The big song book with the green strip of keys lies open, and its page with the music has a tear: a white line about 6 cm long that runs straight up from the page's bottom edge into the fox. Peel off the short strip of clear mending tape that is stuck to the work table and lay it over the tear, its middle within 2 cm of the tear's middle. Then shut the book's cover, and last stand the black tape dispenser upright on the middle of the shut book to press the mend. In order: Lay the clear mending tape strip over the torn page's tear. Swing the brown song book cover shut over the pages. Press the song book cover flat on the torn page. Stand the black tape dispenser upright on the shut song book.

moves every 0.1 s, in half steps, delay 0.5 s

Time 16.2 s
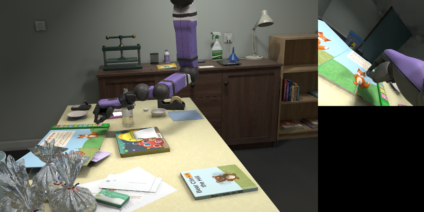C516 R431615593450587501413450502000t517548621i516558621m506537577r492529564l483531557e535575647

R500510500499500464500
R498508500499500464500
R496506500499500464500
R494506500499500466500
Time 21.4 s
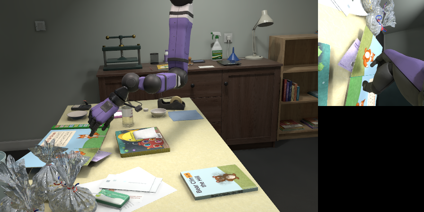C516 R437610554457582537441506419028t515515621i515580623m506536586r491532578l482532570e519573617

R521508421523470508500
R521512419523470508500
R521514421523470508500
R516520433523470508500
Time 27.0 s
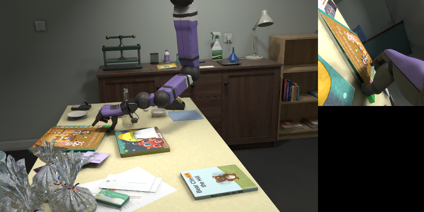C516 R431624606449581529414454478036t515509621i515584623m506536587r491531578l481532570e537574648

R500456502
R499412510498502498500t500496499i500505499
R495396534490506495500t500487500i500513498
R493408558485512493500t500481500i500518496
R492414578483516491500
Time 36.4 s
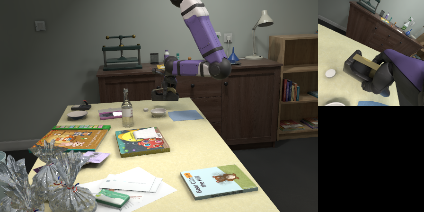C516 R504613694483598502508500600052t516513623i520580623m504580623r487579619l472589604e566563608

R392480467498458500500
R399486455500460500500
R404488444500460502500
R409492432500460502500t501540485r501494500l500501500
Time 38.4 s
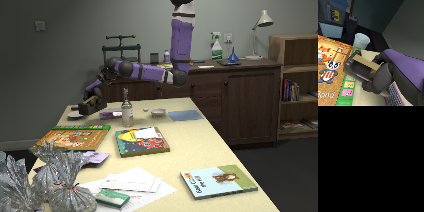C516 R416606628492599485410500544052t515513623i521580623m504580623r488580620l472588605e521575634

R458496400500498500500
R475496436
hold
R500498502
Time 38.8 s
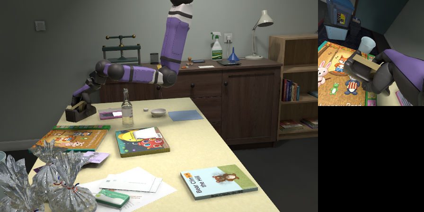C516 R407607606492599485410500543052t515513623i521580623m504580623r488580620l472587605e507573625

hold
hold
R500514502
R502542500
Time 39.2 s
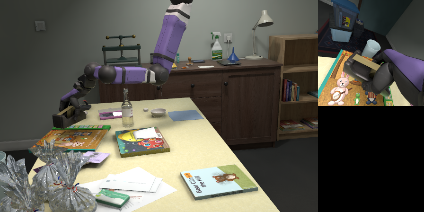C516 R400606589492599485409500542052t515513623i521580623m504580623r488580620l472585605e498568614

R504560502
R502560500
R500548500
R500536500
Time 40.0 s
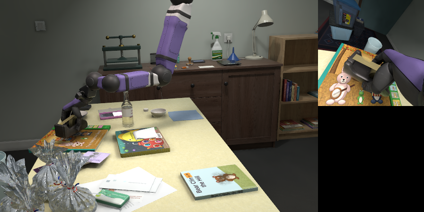C516 R401618589493599485409500542052t515513623i521580623m504580623r488580620l472585605e501570617

hold
Rt502540486i500477496m500488498r500494499l501499500
R500500500t501520496i500489499m500494499r500497500
R500498500t500499500i500501500m500501500r500501500l500501500
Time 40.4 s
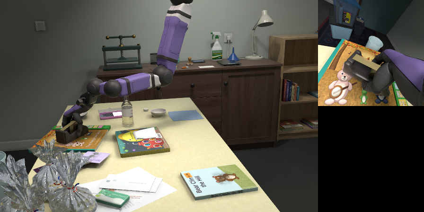C516 R401624589493599484409500542052t515513623i521580623m504580623r488580620l472585605e502570618

R498496500t500498500i500502500m500502500r500502500l499502500
R498494498t500497500i500503500m500503500r500503500l499503499
R500494498t500497500i500503500m500504500r500504500l500504499
R500492500t500492499i500508500m500508500r500508500l500507497
R502480502t500486499i500514498m500516500r500515500l500510495
R500462500t500489499m500513500r500511500
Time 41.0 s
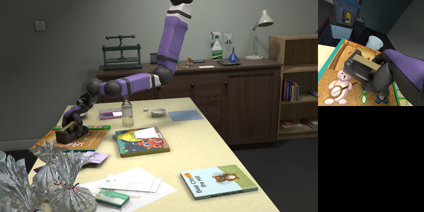C516 R401624589493598484409500542055t515511623i521581623m504581623r488581620l472586605e503570619

R500442498502500502500m500508500r500508500l500504498
R500426498502502504500t500499500l500499500
R502418498505502512500t500501500l500499501
R502416498510504521500
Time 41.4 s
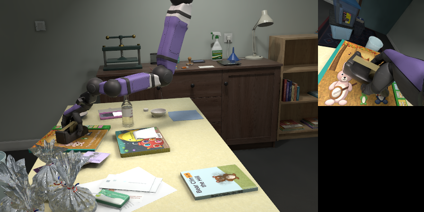C516 R401623589492598484409500542067t515505623i521587623m504587623r488587620l472592603e502570618

R506418499514506525500l500499500
R506424499514506527500l499500500
R504450498510504519500l500501500
Rl500501500
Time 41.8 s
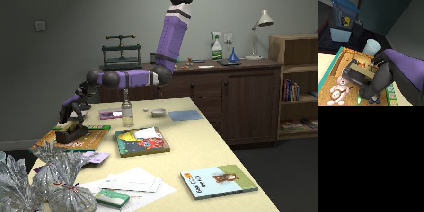C516 R401610589490598485410497543086t515497622i521597621m504598623r488597620l472597601e501569616

hold
hold
hold
hold
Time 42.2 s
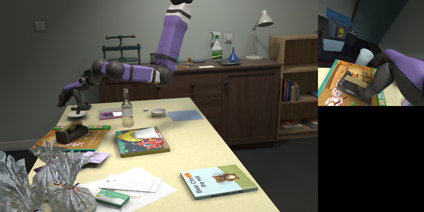C516 R401594589472596494413478545085t515498622i521597621m504598623r488598620l472596601e502569612

hold
hold
hold
hold
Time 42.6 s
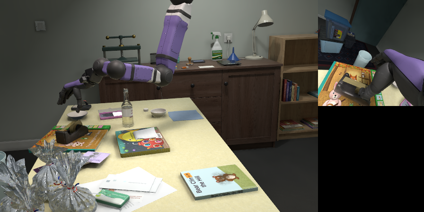C516 R401593589471596495414476545085t515498622i521597621m504598623r488598620l472597601e502568612

hold
hold
hold
hold
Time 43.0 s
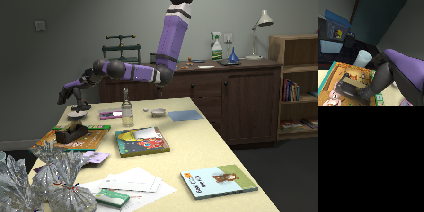C516 R401593589471596495414476545085t515498622i521597621m504598623r488598620l472597601e502568612

hold
hold
hold
hold
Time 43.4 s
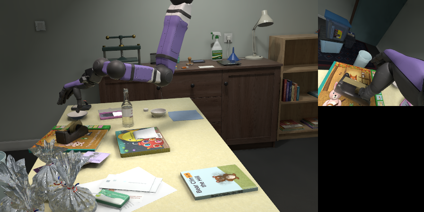C516 R401593589471596495414476545085t515498622i521597621m504598623r488598620l472597601e502568612

done
